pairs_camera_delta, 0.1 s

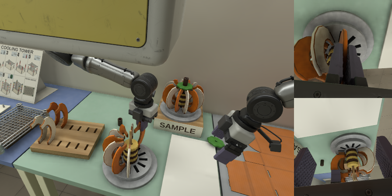R 223 143 526, -38 74 55, -26 49 -83, 94. L -18 107 670, -6 85 52, 86 31 -41, 6. Base. Camera 577, 6 -85 -52

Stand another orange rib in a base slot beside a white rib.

R: position x=+0 y=+0 z=+0 | L: position x=+0 y=+3 z=+2 grip=-6 | base forward=+0 left=+0 turn_left=+0.0
